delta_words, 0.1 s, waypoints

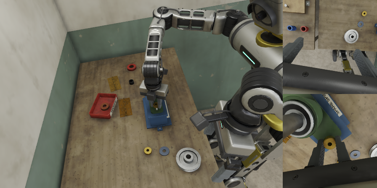R -35 738 648, 0 100 4, 93 1 -37, 24. L 103 481 258, -28 96 1, 5 0 100, 110. Base. Camera 1648, -10 71 70, 99 14 0

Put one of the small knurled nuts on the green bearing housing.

R down 13 close 24 L right 1 B500500500
